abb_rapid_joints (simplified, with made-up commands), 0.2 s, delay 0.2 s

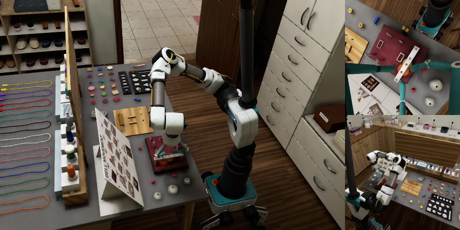R joints 137 6 -109 92 -59 93 166, 462 52 108, -3 -29 -96, -1 96 -29, 43, tips 0 -28 167, 24 13 167, -24 14 167. Torso joints 171. Base. Camera 758 982 1228, -23 -71 -67, -96 26 6
MoveAbsJ [137.4,5.6,-109.0,92.0,-59.1,93.2,166.4], v10, fine, tool0;
g_MoveTo 43.0;
Set_thumb [0.0,-27.8,167.3];
Set_index [24.2,13.5,167.4];
Set_middle [-24.5,14.1,167.2];
Set_torso [171.3];
Set_base [0.0,0.0,0.0];

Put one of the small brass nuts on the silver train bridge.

MoveAbsJ [138.7,5.6,-109.6,91.6,-57.7,93.3,165.5], v30, fine, tool0;
g_MoveTo 42.9;
Set_thumb [0.0,-27.6,167.2];
Set_index [24.3,13.5,167.4];
Set_middle [-25.0,14.0,167.6];
Set_base [0.0,0.1,0.0];
